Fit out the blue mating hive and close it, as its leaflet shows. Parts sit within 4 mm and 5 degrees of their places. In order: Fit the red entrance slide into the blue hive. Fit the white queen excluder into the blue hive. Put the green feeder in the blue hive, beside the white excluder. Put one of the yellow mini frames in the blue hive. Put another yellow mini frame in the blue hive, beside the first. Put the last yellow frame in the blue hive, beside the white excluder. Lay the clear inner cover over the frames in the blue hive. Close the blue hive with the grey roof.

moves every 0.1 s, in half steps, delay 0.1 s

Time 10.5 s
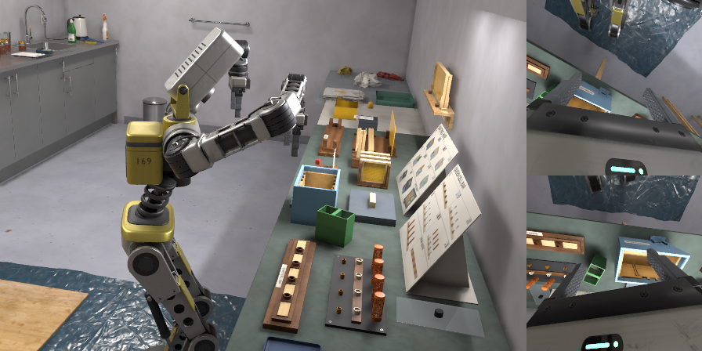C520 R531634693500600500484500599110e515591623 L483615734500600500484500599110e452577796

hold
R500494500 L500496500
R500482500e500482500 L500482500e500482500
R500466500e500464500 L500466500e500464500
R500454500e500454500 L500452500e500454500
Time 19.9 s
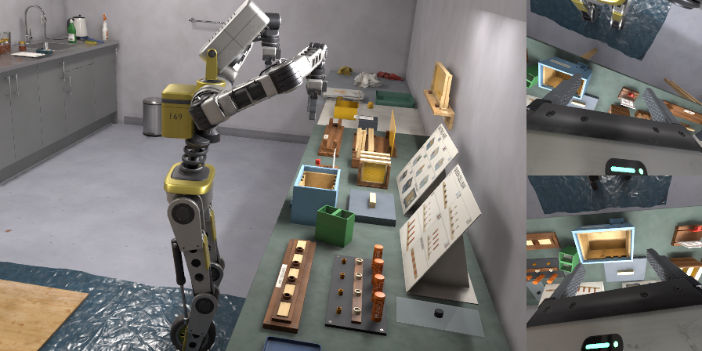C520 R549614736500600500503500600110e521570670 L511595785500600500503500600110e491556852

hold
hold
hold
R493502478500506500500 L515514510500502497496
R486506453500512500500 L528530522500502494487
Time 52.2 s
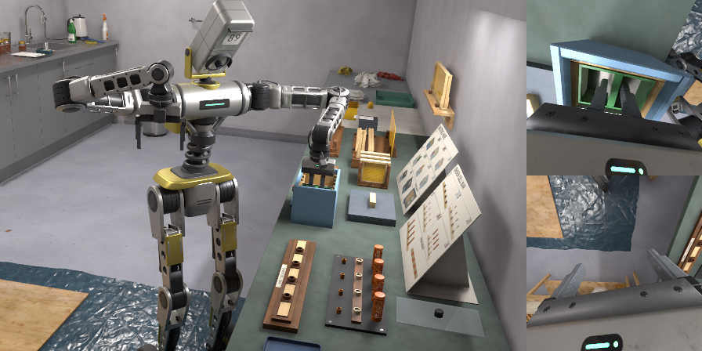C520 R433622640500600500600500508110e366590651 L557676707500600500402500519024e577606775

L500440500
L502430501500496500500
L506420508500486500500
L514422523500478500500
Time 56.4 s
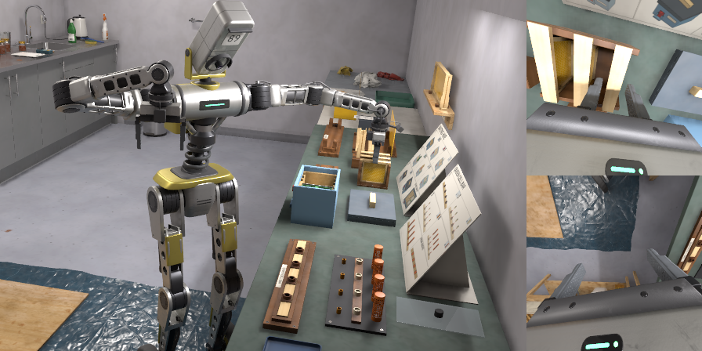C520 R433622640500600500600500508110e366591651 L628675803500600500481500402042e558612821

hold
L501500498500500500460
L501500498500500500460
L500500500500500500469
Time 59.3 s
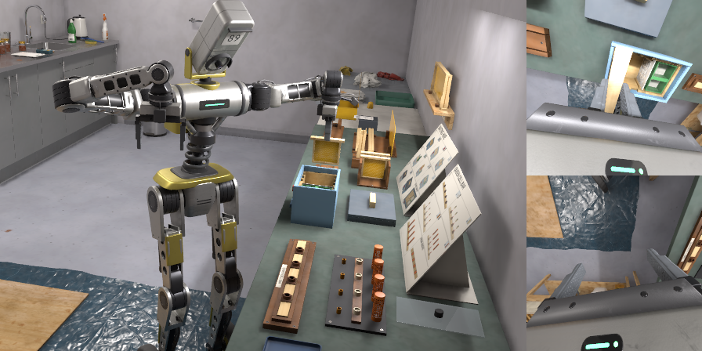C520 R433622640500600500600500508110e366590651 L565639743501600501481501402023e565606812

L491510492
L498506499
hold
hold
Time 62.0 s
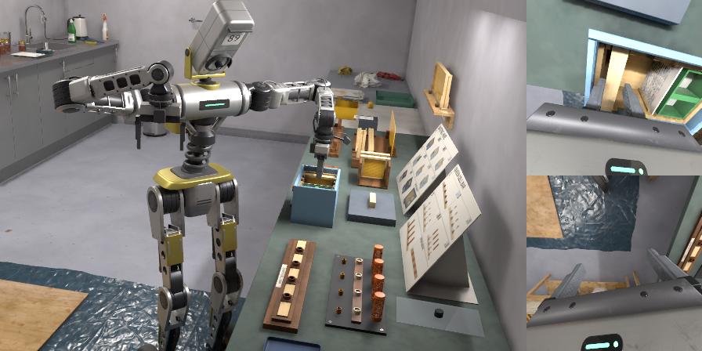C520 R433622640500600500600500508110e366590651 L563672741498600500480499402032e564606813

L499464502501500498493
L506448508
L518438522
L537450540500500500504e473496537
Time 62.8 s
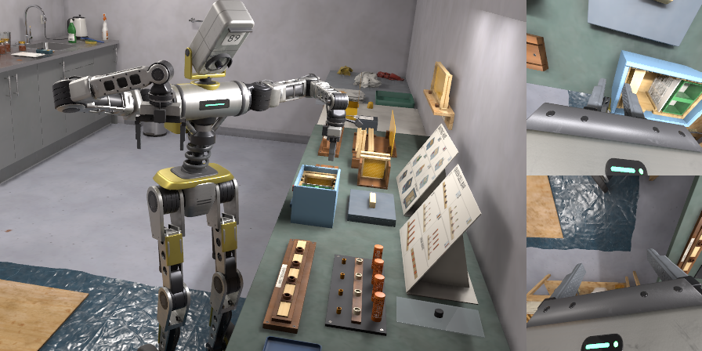C520 R433622640500600500600500508110e366591651 L578659758498600500480500402030e553604826

L573504580
L573504580501500498504
L572502582501500498500
L572502582
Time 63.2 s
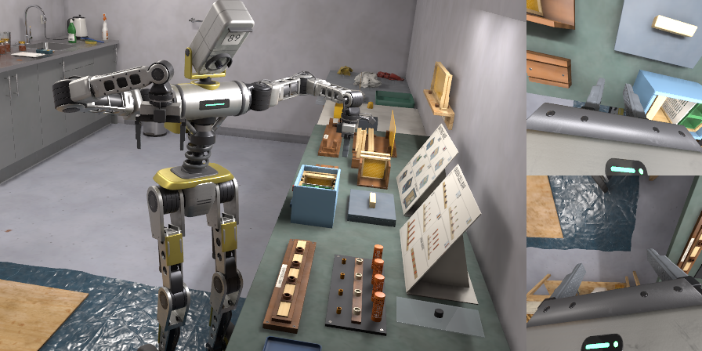C520 R433622640500600500600500508110e366590651 L596660778499600500480500402034e547603830

L573502580e499504502
L573502580501500498504
L572502579
L572504579
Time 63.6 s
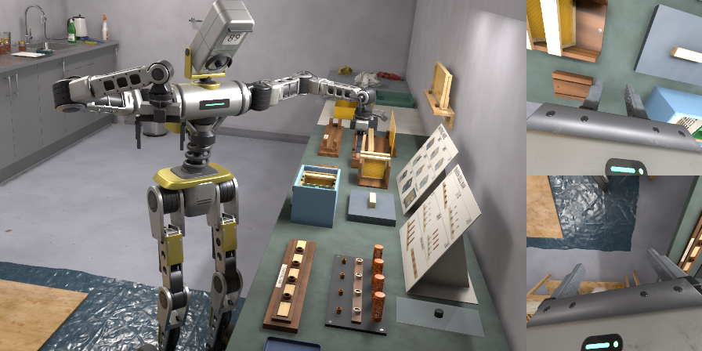C520 R433622640500600500600500508110e366590651 L612660795499600500480500402038e548603830

L573502580
L573504580500500497504
L572506579e539514468
L558516564
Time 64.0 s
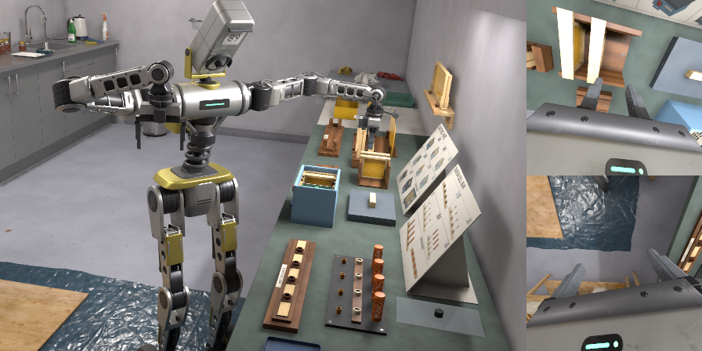C520 R433622640500600500600500508110e366590651 L627662812499600499481499402042e555605824

L538530539
L521532519
L510522506
L502512501
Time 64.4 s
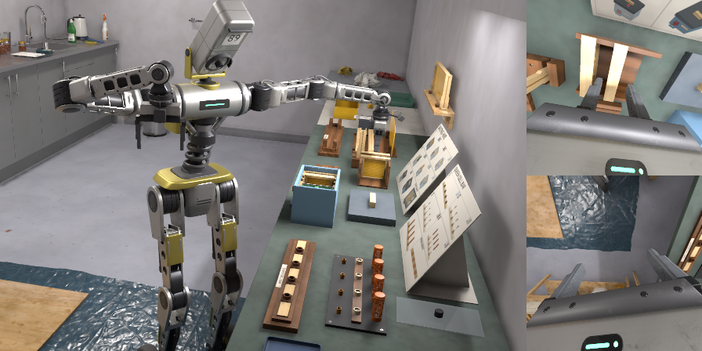C520 R433622640500600500600500508110e366590651 L631667816500600500480500402042e559606820

hold
hold
hold
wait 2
L501516498
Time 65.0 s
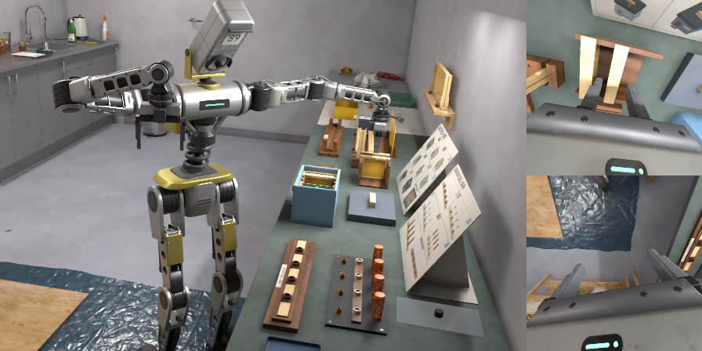C520 R433622640500600500600500508110e366590651 L631667816500600500480500402042e559606820

L503532500
L503534500
L500526500500498500500
L498516499
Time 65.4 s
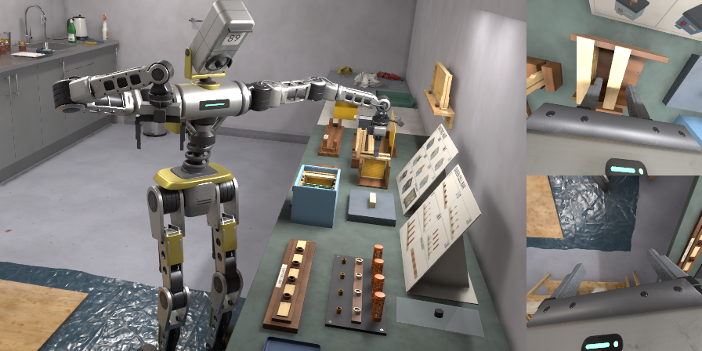C520 R433622640500600500600500508110e366590651 L631673816500600500480500402042e560606819

L500508500
L500504500
hold
L500500500
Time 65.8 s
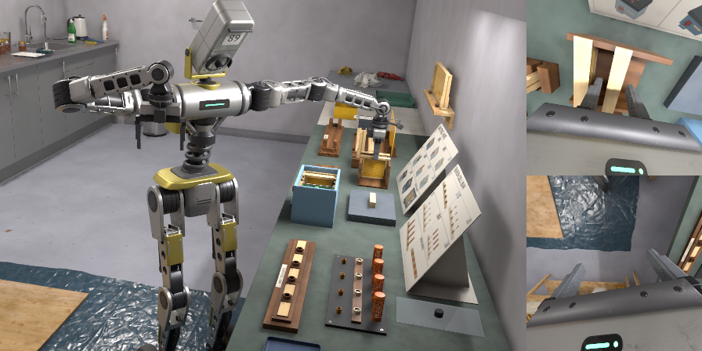C520 R433622640500600500600500508110e366590651 L631675816500600500481500402042e560607819

L500500500500500500460
L500500500500500500460
L500500500500500500469
hold
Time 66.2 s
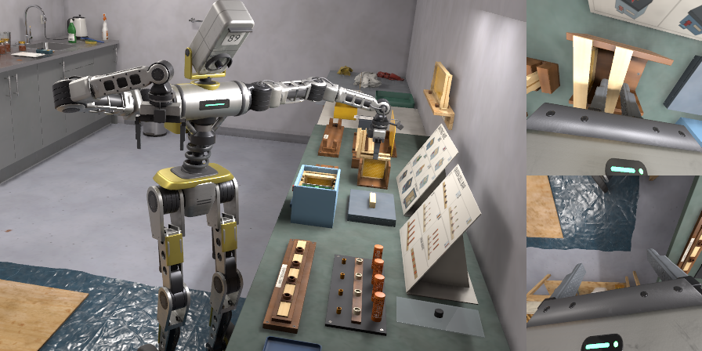C520 R433622640500600500600500508110e366590651 L631675816500600500481500402023e560607819

L500496500
L500476500
L500450500
L500428500
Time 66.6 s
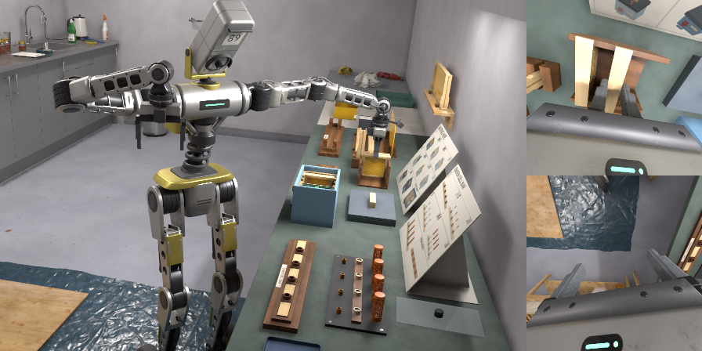C520 R433622640500600500600500508110e366590651 L631670816500600500481500402023e559606819

L500414500
L500408500
L495408496
L481414476e492500506
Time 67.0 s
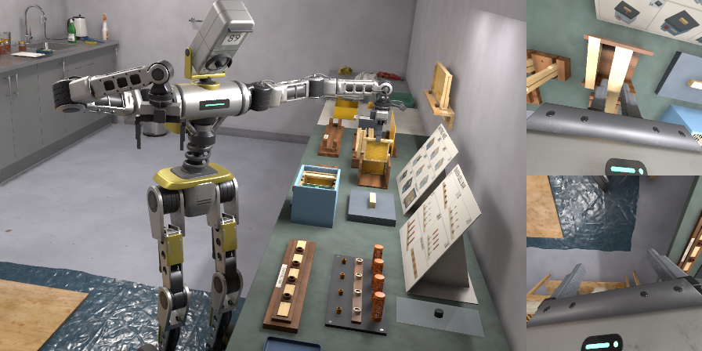C520 R433622640500600500600500508110e366590651 L630651816500600500481500402023e559604820

L463424454e483502517
L446450434e473502527
L435478419
L429494411e468488528
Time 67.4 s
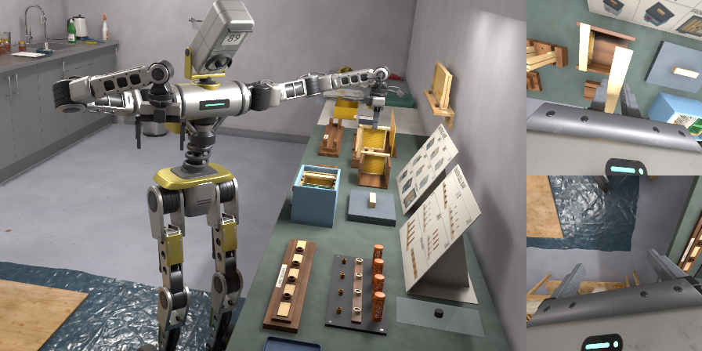C520 R433622640500600500600500508110e366590651 L618639801501600500481501402023e554604825

L426496411e473476522
L426496411e484482512
L428496410
L428496410
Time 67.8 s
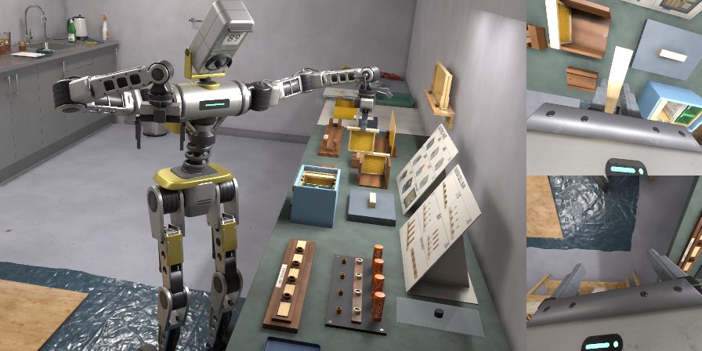C520 R433622640500600500600500508110e366590651 L603638782501600500481501402023e550601828

L428496410
L428496410499502502500
L428496410
L428496410
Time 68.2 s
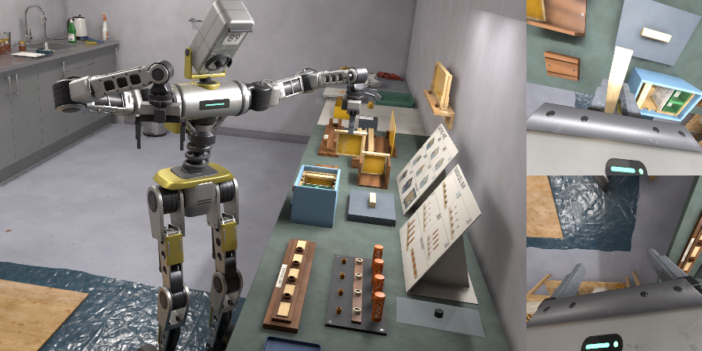C520 R433622640500600500600500508110e366590651 L587637764501600500481500402023e553601825

L428494410
L428494410
L428496412
L429496414
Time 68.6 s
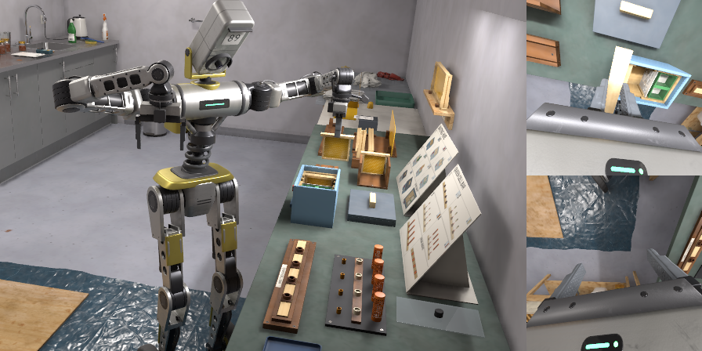C520 R433622640500600500600500508110e366590651 L572636745501600500480500402023e563604815

L432498416
L449516437
L469532462
L486528485
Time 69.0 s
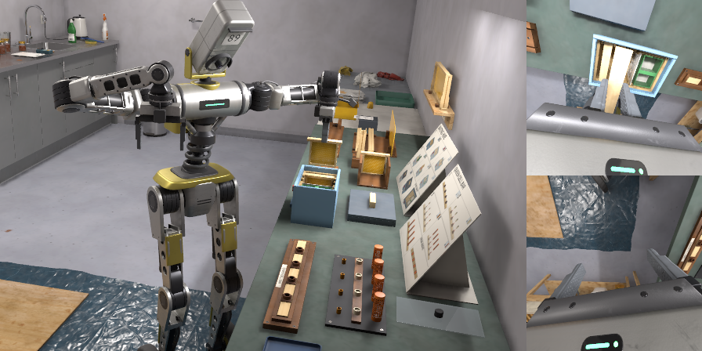C520 R433622640500600500600500508110e366590651 L562639733500600500480500402023e571607801

L495516496
L500508500
hold
hold
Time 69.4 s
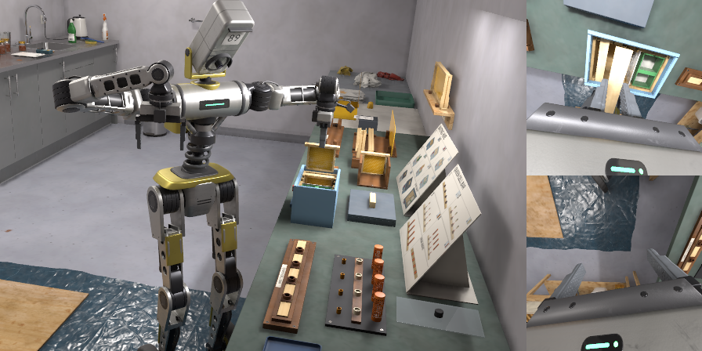C520 R433622640500600500600500508110e366590651 L562641733500600500480500402023e571608802

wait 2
L502520501
L500542503502500501500
L500558503
L500564500
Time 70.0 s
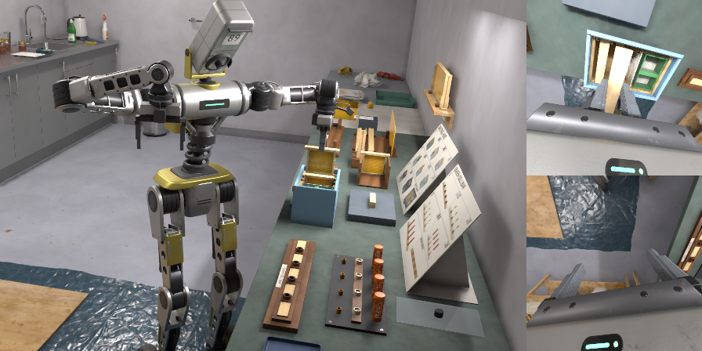C520 R433622640500600500600500508110e366590651 L562647733500600501480501402023e570608803

L500568500
L500570500
L500568500
L500566500
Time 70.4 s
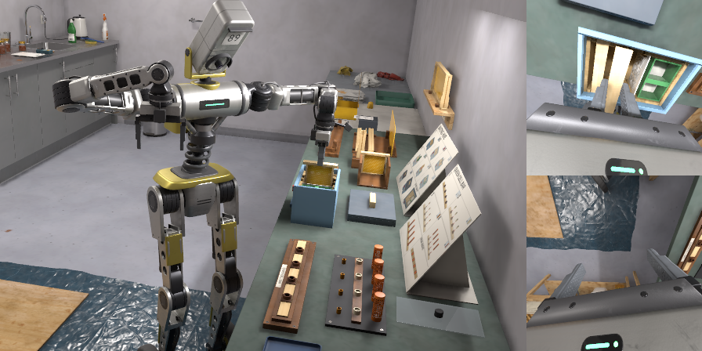C520 R433622640500600500600500508110e366590651 L562662734499600501480501402023e569609805

L500556500
L500542500
L500524500
L500510500
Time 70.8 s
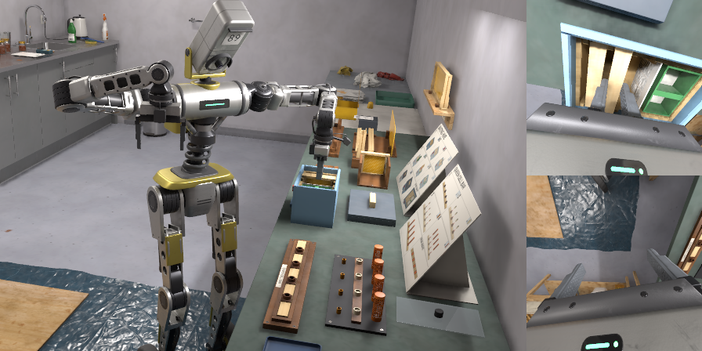C520 R433622640500600500600500508110e366590651 L562673734500600501480501402023e569610805

hold
hold
L500502500500500500510
hold
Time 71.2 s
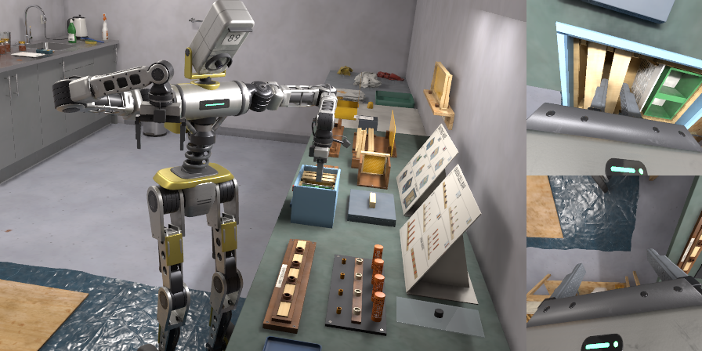C520 R433622640500600500600500508110e366590651 L562673733500600500480500402032e569610805

L500498500
L500480503
L500458503
L503440508500500500493
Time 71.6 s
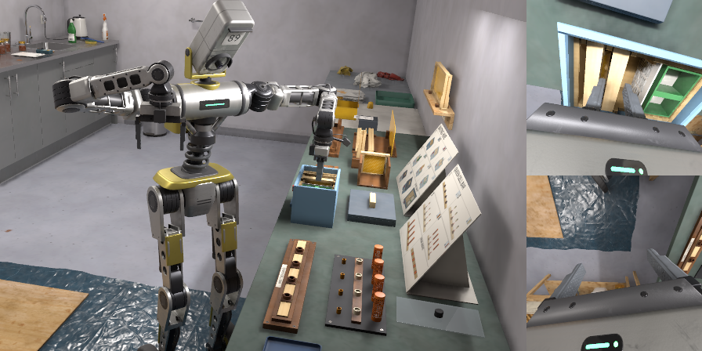C520 R433622640500600500600500508110e366590651 L562669734500600500481500402033e569610805

L511434515500500500494
L532452542500500497500
L551476569500500494500
L561494585498498493500
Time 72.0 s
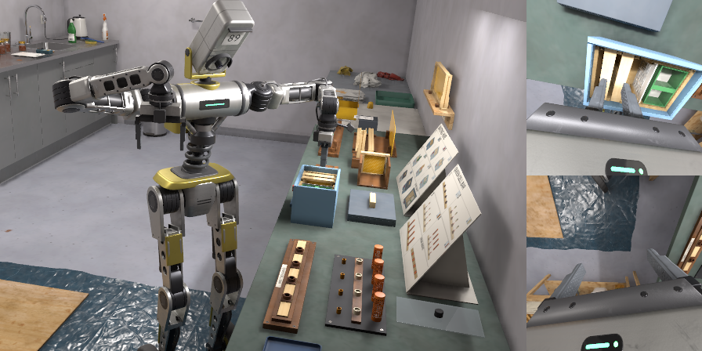C520 R433622640500600500600500508110e366590651 L570659744502600500481500402027e563603814

L564500588500500494504
L564502588500500494500e440464553
L565502587498500493500e442474548
L565502587498500493500
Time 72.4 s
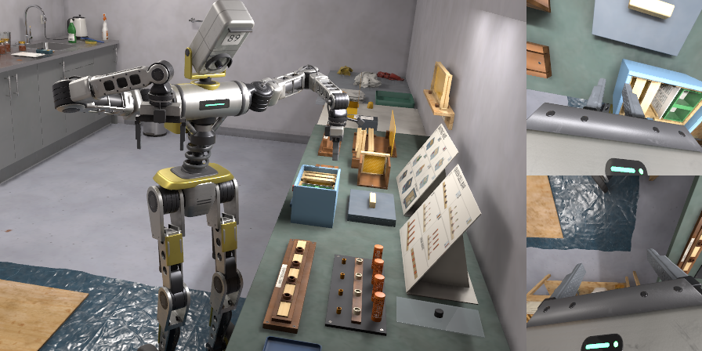C520 R433622640500600500600500508110e366590651 L584659763507600498481500402031e550595827

L564502588498500493503
L562504587501500493500
L562502587501500493500
L565502587500500494500e477498514
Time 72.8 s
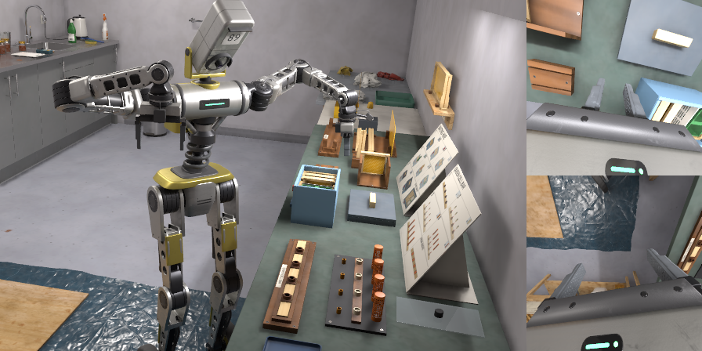C520 R433622640500600500600500508110e366590651 L596660779511599498481500402034e542591832

L564502588498500493503e482506511
L563502585499500492500e488506508
L564500588499500492500e497506503
L565502587500500494500e502510501
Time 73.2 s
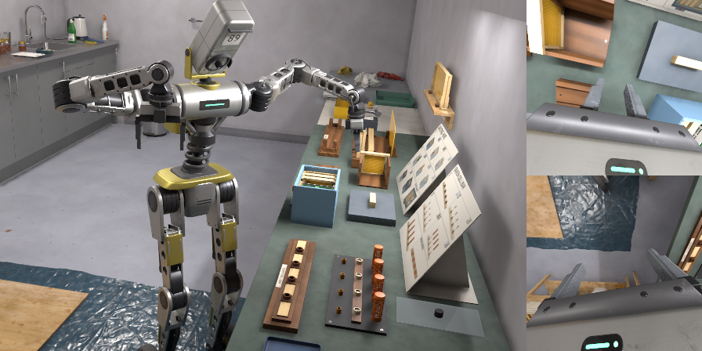C520 R433622640500600500600500508110e366590651 L610660798516599497481500402037e539592834

L563502585500500494503e510516498
L563502585499500492500
L562502587499500492500
L562506587501500493500
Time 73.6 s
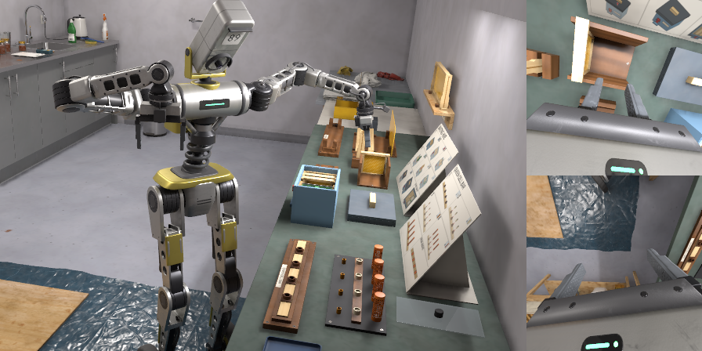C520 R433622640500600500600500508110e366590651 L625661819521598496481500402040e542595833

L560510580501500493500
L543522557500500494500
L525532532
L509526514
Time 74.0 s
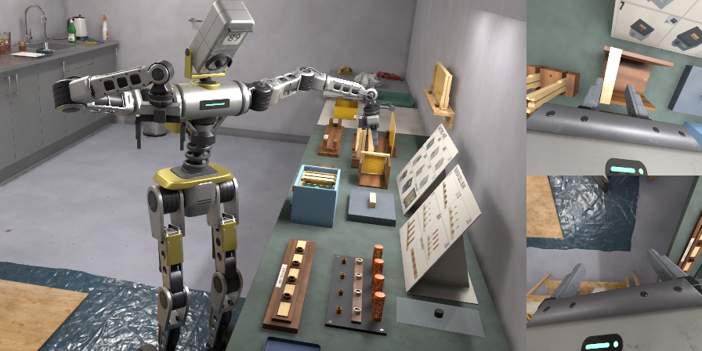C520 R433622640500600500600500508110e366590651 L633665829523597495481500402040e549600829

L503516503
hold
hold
hold
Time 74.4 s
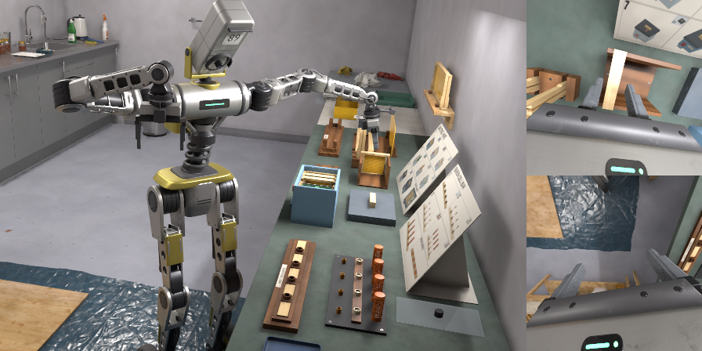C520 R433622640500600500600500508110e366590651 L633667830524597496481500402040e549600828

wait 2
L500518500
L497534500
L498536499
L500528500
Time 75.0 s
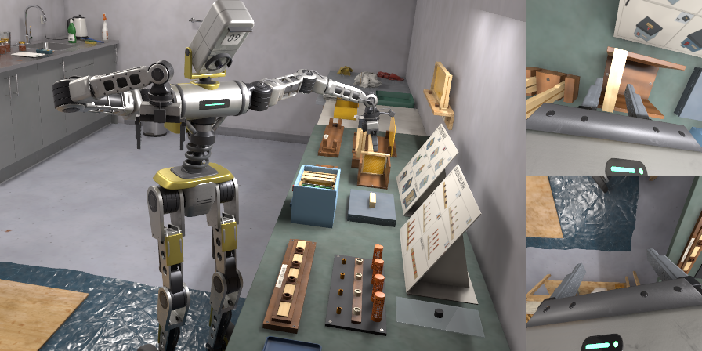C520 R433622640500600500600500508110e366590651 L633673830524597496481500402040e550601828

L500518500
L500510500
hold
hold
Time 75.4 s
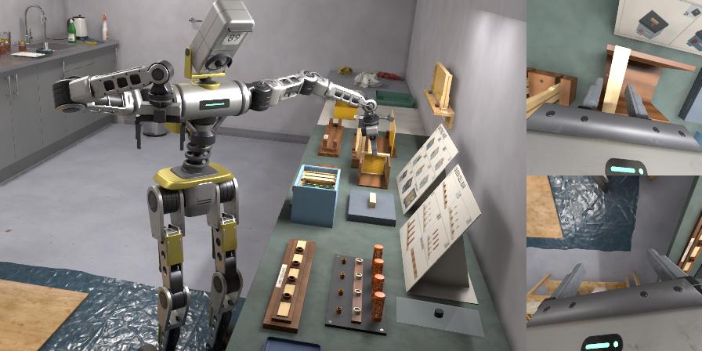C520 R433622640500600500600500508110e366590651 L633675830524597496481500402040e551602828

L500500500500500500460
hold
hold
hold
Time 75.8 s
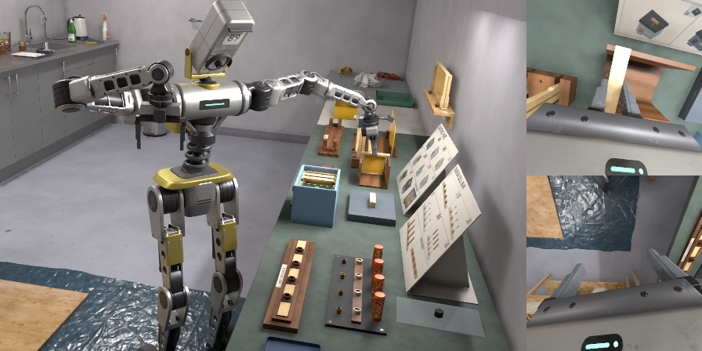C520 R433622640500600500600500508110e366590651 L633675830524597496481500402023e551602828

L500496500
L500476500e492502506
L500452500
L500430500
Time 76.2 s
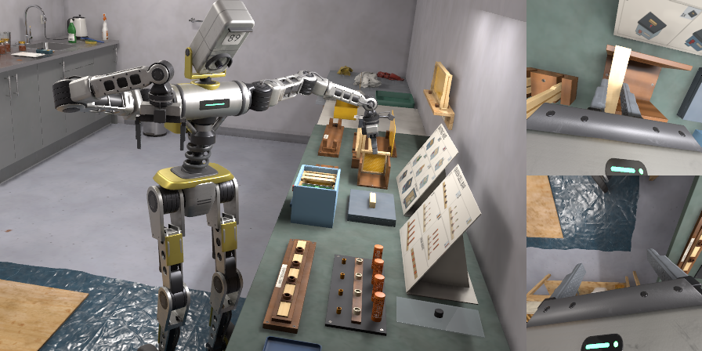C520 R433622640500600500600500508110e366590651 L633668830524597496481500402023e549602829

L500416500
L500410500
L497412497
L486416480
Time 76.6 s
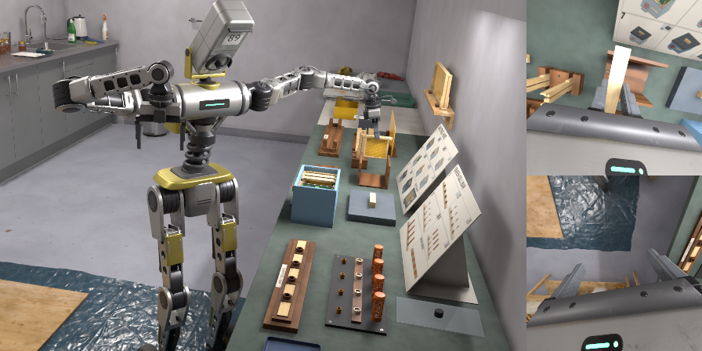C520 R433622640500600500600500508110e366590651 L633652829524597496481500402023e548597829

L472422459e474478514
L456450435
L445480417
L439496409
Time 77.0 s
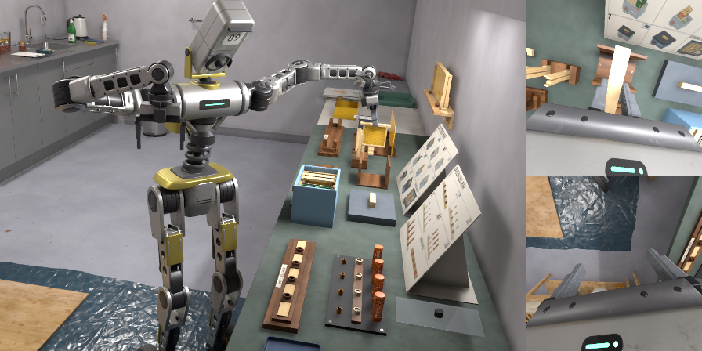C520 R433622640500600500600500508110e366590651 L624640817524597496481501402023e540592833

L438498408
L438500408e479492508
L438500408e486498507
L438498408
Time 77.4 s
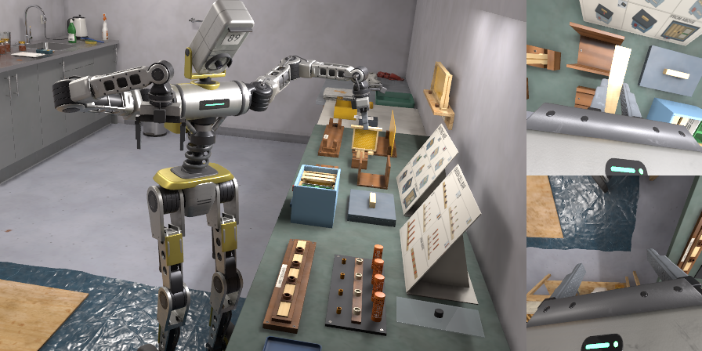C520 R433622640500600500600500508110e366590651 L611640797524597496481501402023e535589836

L438498408
L438500408
L438500408
L439500409e528504487
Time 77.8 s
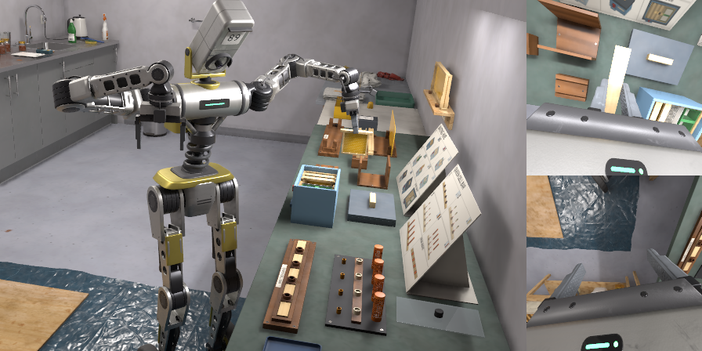C520 R433622640500600500600500508110e366590651 L597639778524597496481501402023e536587834

L439498409e538510481
L439498409e548510473
L439498409e559518467
L439498409
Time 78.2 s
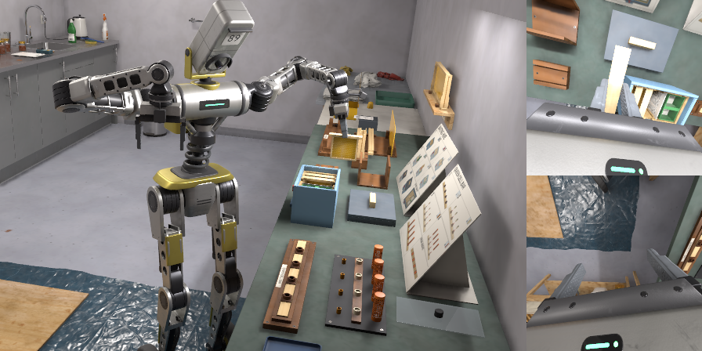C520 R433622640500600500600500508110e366590651 L584639759524597496481501402023e546590829

L439498409
L439498409
L439498409
L439500409499500502500e591600367
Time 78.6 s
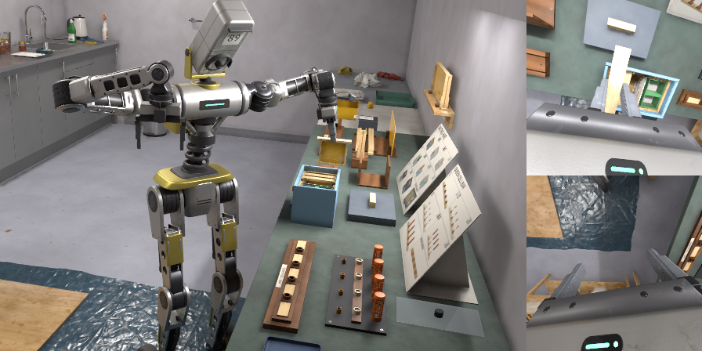C520 R433622640500600500600500508110e366590651 L569638737524597496481500402023e565603811

L442502414e567576364
L456506435e539538401
L470512458e519514445
L485514481e506500476
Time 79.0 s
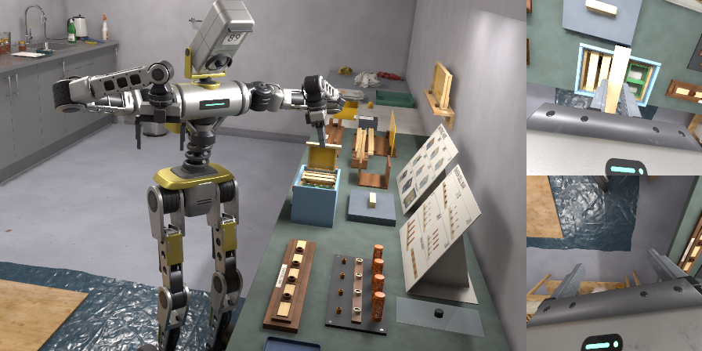C520 R433622640500600500600500508110e366591651 L560640725524597496481500402023e575614789

L495510493e501494498
L500506500
hold
hold
